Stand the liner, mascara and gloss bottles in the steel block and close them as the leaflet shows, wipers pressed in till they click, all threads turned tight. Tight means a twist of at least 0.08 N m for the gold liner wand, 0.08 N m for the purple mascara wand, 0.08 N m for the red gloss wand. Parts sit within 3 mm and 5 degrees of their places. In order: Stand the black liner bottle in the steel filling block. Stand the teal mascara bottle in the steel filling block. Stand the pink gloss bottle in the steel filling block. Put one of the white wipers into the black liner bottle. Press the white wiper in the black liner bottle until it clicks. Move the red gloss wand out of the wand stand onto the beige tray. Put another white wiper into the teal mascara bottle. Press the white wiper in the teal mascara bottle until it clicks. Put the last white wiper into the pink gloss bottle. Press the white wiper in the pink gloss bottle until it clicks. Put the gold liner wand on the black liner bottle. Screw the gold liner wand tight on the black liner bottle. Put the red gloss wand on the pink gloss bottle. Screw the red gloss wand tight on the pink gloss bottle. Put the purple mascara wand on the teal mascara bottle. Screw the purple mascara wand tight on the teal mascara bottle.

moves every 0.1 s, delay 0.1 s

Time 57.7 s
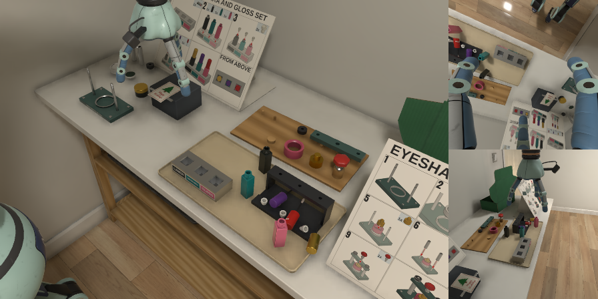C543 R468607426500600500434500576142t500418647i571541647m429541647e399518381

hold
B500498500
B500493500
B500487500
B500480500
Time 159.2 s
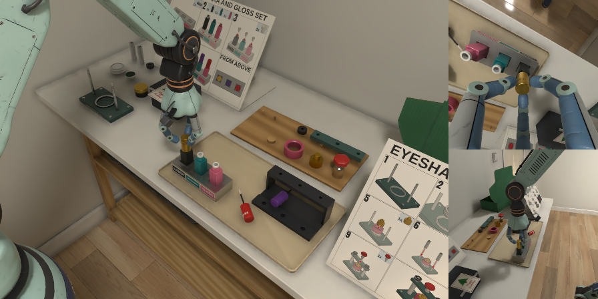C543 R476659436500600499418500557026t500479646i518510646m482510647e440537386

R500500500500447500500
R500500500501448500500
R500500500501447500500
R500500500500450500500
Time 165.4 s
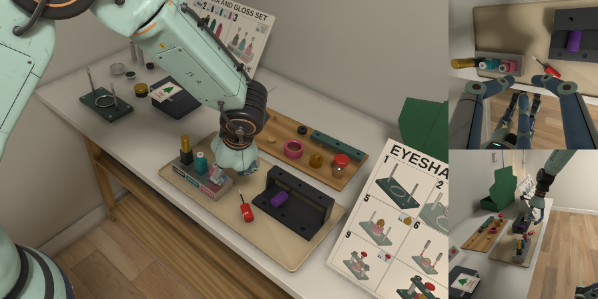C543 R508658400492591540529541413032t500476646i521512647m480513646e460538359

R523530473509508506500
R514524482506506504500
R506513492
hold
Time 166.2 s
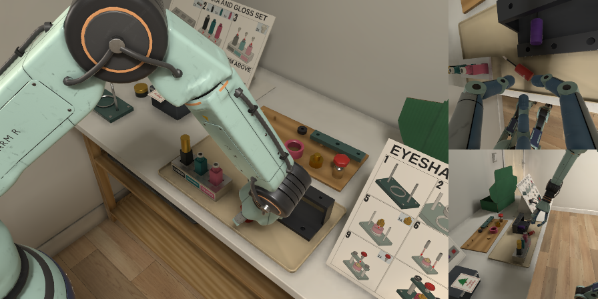C543 R517670390490585552516553417032t500476646i521512647m480513646e472547353

R499506503502499500500
R498512506503498500500
R498519509503497501500
R498521512502497501500
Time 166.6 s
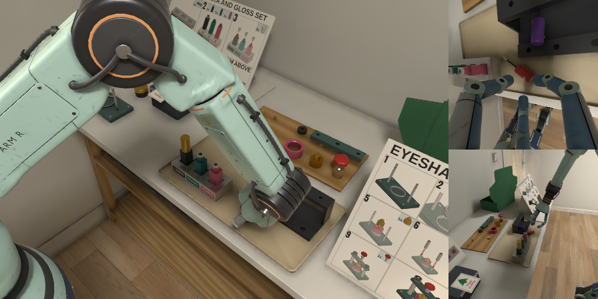C543 R516673391488583554518556419036t500474646i522513647m477514646e475552354

R497518511
R497513509
R498508505
R499505503
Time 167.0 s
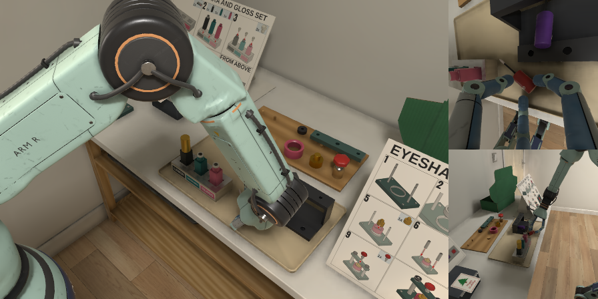C543 R515680396486582555519557420037t500474646i522513647m477514646e478556357

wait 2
R500500500
hold
Rt500504500i495497500m504498500
hold
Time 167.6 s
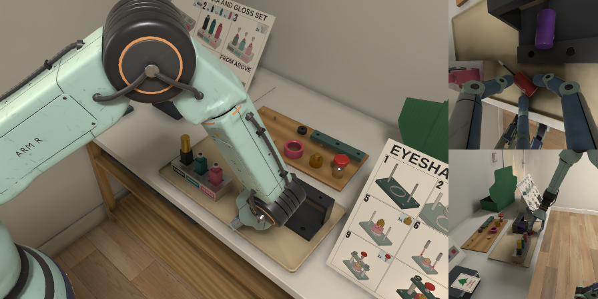C543 R515681396487582555519557420035t500475646i522513647m477513646e478556357

Rt500504500m504498500
Rt500504500i496497499m504497500
Rt500504500m504497500
Rt500499500i499499500m500499500
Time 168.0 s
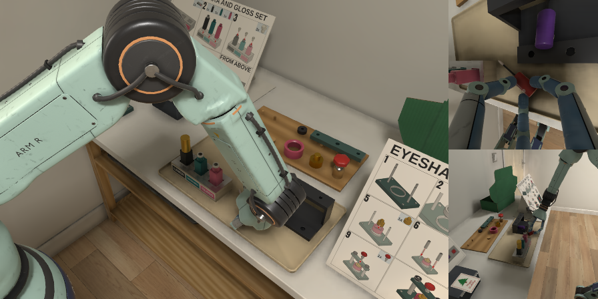C543 R515681396487582555519557420024t500481646i517510647m482510647e478556357

Rt500502499i495497498m504498498
Rt500505498i491495496m508496496
Rt500507497i489494495m510495495
hold
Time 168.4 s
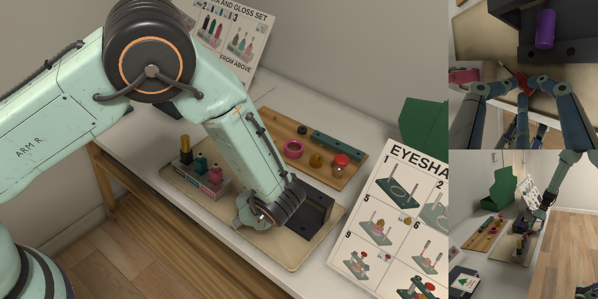C543 R515681396487582555519557420017t500485644i515506645m484507645e478556357

Rt500504499i490497496m510496496
Ri490498496
hold
Rt500499500i492499496m508499497
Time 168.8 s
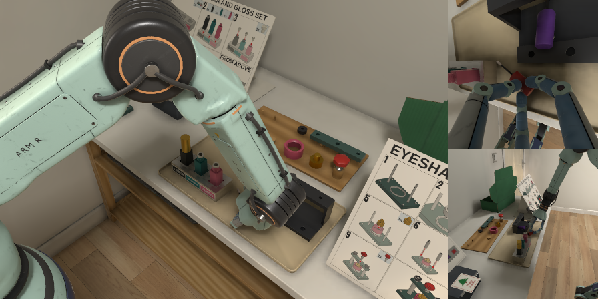C543 R515681396487582555519557420013t500488643i514504645m484506645e478556357

R500499500i492500497
R500495500t500498501i493500498m507500498
R500489500t500500501i491499497m508499497
R500482500t500501500i490498496m510498496
R500479500501499500500t500496502i501504501m501503501
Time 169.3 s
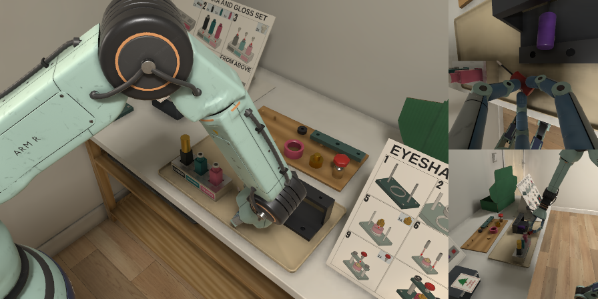C543 R515678396487582555519557420014t500487644i514505646m484506645e476553357

R500487500i501505501
Rt500496502i501506501m502503501
R500500500500500500500
Ri500501500
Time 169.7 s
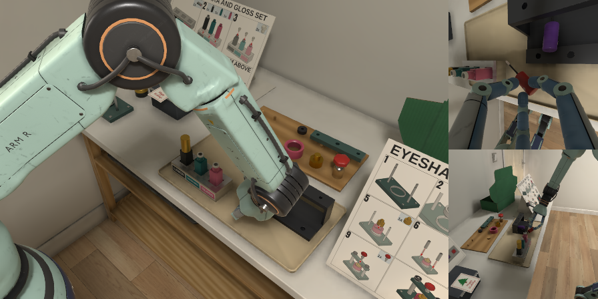C543 R515673396486582556520557421020t500483646i516510647m485509647e474551356

R500500500i500499500m500499500
hold
Ri499498500
hold
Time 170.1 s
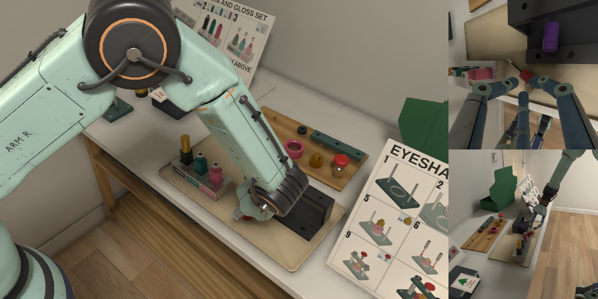C543 R515673396486582556520557421019t500483646i516510647m485509647e474551356

hold
hold
R500502499t500495500i504502500m496502500
R499504498500501500500t500491500i508505500m492504500
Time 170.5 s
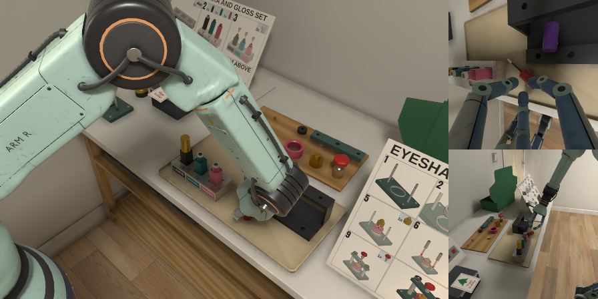C543 R515673396486582556520557421019t500483646i515509647m485509647e474551356

R499507496501503500500m493504500
R499509495501503500500
R499511499501503500500
R498513503
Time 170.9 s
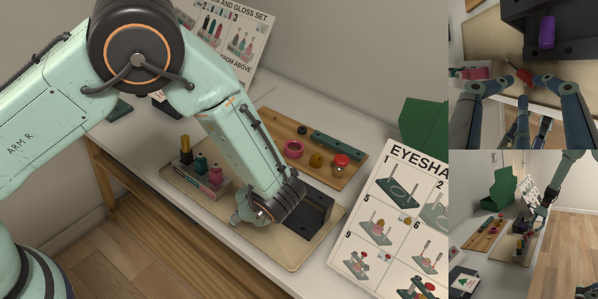C543 R514676395488581557517558421036t500474646i522513647m478513647e476553356

R498514506
R498512507
R498509506
R499505505
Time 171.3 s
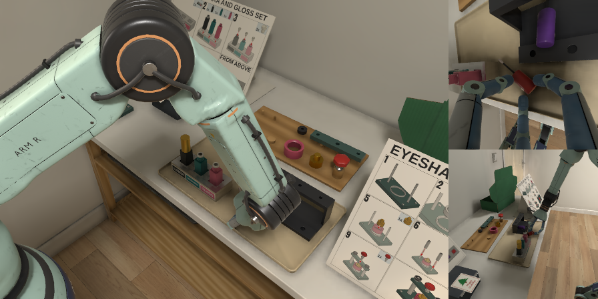C543 R514682397489581557516559421036t500474646i523513647m477513647e478557358

R500502502
hold
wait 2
Rt500504500i495497500m505498500
hold
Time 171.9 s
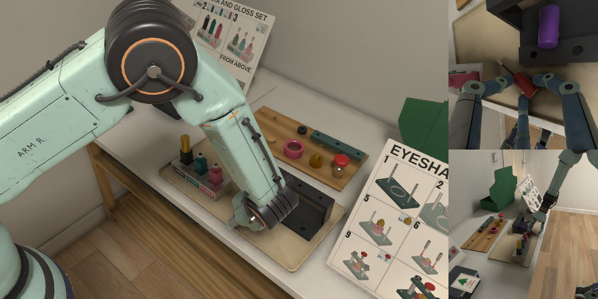C543 R513683398489581557516559421036t500474646i523513647m477513647e478557358

Rt500504500i495497500m505497500
Rt500504500i495498500m504497500
Rt500501500i498499499m501499499
Rt500503498i494497497m505497497
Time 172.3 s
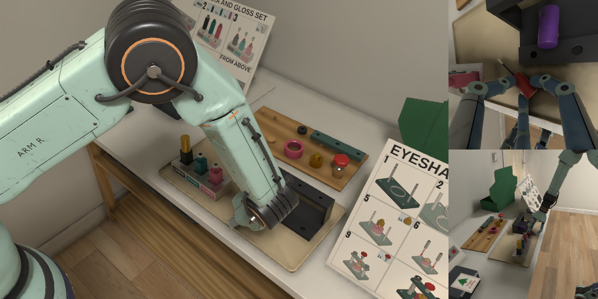C543 R514683398489581557516559421026t500478647i518511647m482510647e478557358

Rt500506497i490494495m510495495
Rt500508497i489494495m512494495
R500498501t500506498i489495495m511496495
R500494501
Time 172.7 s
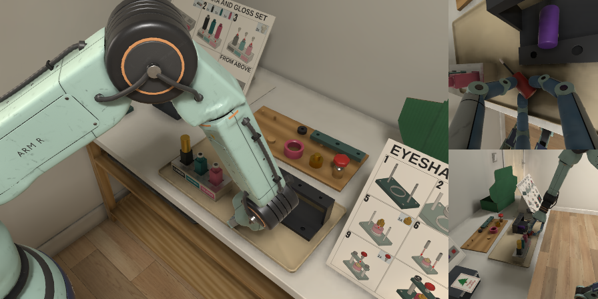C543 R514683398489581558516559421022t500481645i517508646m483508646e478557358

R500488500i488496494m511498495
R500480500t500502499i487496494
R500471501500497499500
R499463502502491496500
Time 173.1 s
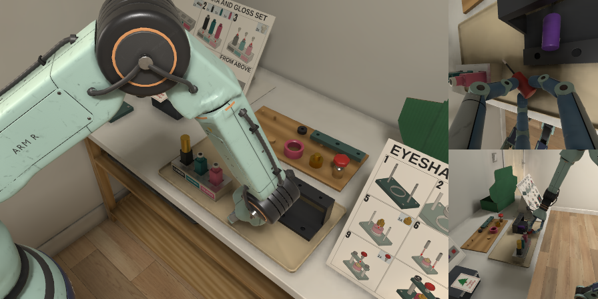C543 R514676398489581557517558421020t500483645i517508646m483508645e474551357

R497456504504481491500i487497494m512499495
R495453507507469486500
R495454509510461482500
R495458510512457480500i488497495
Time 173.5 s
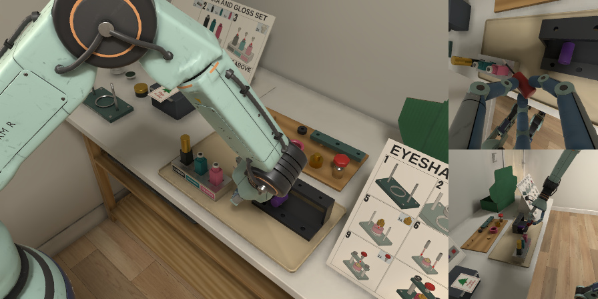C543 R512657401482579558552558437020t500483644i517508646m483508645e466541356

R495466509513457480500t500501500
R495474509514458480500i487497495
R495481509514459481500i487497494m512499495
R495485509515458481500i486497494
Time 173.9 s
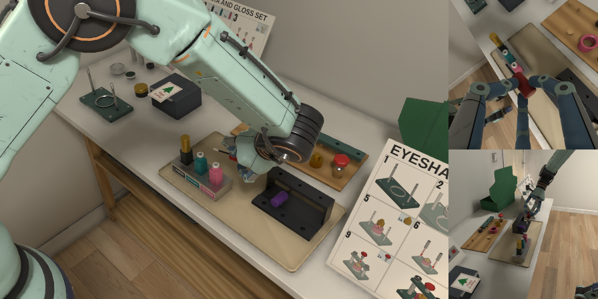C543 R509643404469576558591541495021t500483645i518508646m484508645e464540357

R495489509516458481500
R495493509517459482500i487498494
R495495509519458483500m512500496
R495498509519459484500
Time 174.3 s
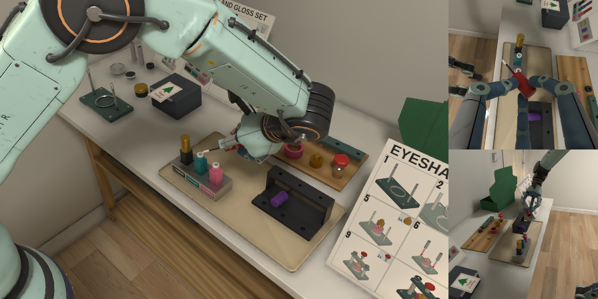C543 R506638408455573551580508559021t500483645i517509646m484509645e466543360

R495500509519459484500t500500499
R495500509520459485500i486498494m513499495
R494500509522458486500t500499500
R494500508522459487500
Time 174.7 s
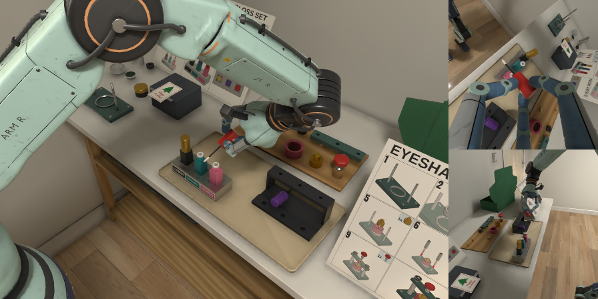C543 R504638411443571541528471591021t500483644i517509646m484509646e469549365

R494500509523459488500m512499495
R495500509523460490500
R495501510524459491500
R494502510525459492500
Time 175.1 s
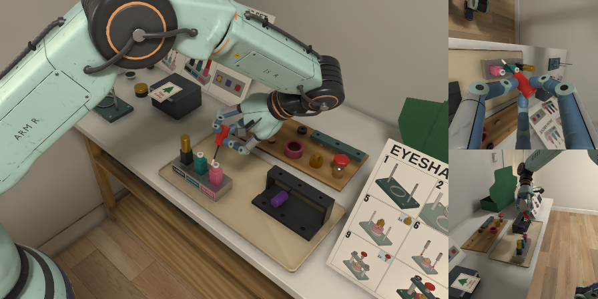C543 R501637415434570527467441574021t500482644i517509646m484509646e471554371

R494505509525460494500
R494509509524462496500t500500501
R495511507518471497500
R497512504509485498500
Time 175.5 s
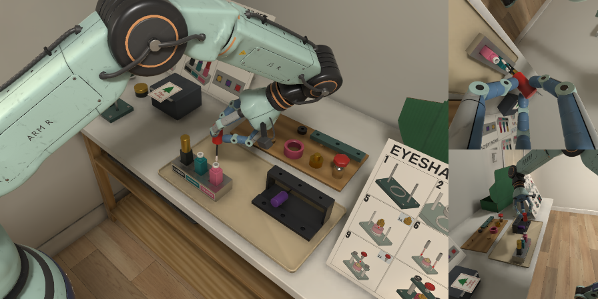C543 R498640418429569511433428518021t500482645i517509646m484509646e473561377

R499508501503496499500
R500504499501499500500
hold
hold
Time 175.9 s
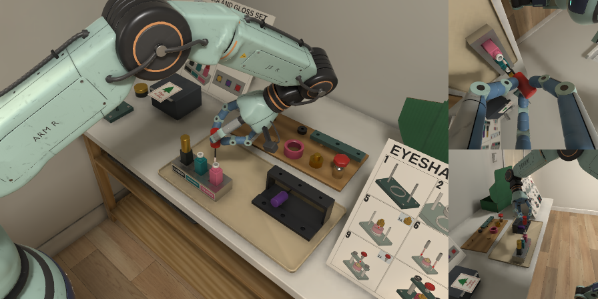C543 R498643419428569509431428508021t500483645i517509646m484509646e473562378

hold
R500502500501500499500
R499505499502500497500
R499509499502500498500
R500512499
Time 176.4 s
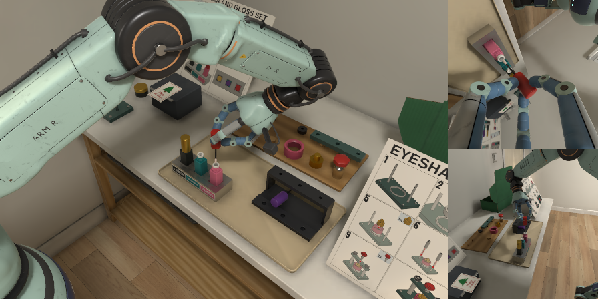C543 R498644419430571510429430507021t500483645i517509646m484509646e473561377

R500517500
R500521500
R500522500
R500521500
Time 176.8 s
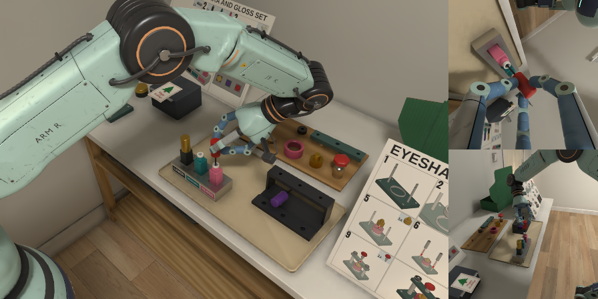C543 R498652419430571510430429507021t500483645i517509646m484509646e475566378

R500518500
R500515500
R500511500
R500506500
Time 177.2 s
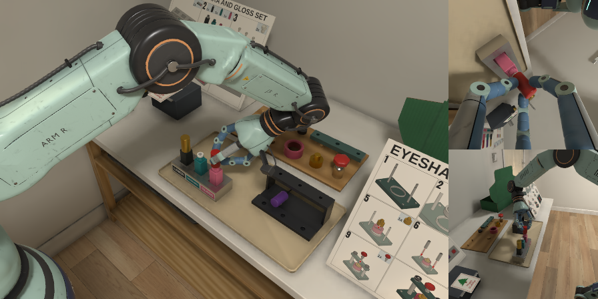C543 R498660419430571510430429507021t500483645i517509646m484509646e477570379

Rm512498495
R500501500i486498494
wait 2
Ri490498496m509498497
Ri496499499m503499499
Rt500499500i501500500m499501500
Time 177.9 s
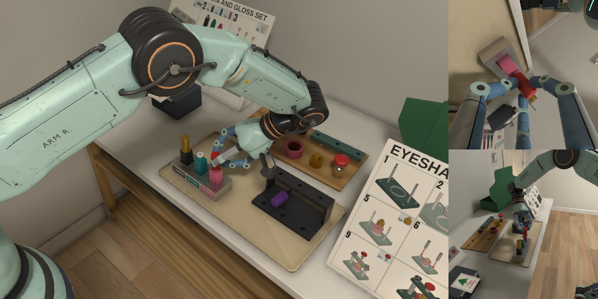C543 R498661419430571511429429507022t500483645i518510646m483510646e477570379

Rt500496500i503502500m497502500
hold
hold
R500499500500500499500t500498500i501501500m499501500
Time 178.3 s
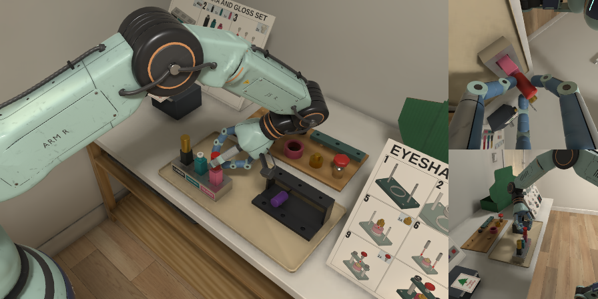C543 R498661419430571510429429507029t500479645i520511646m480512646e477570379

R499497500499500494500t500498501m499501500
R497495500498500487500t500497501i501501500m499501500
R495491501496500476500m499500500
R493489501495498466500
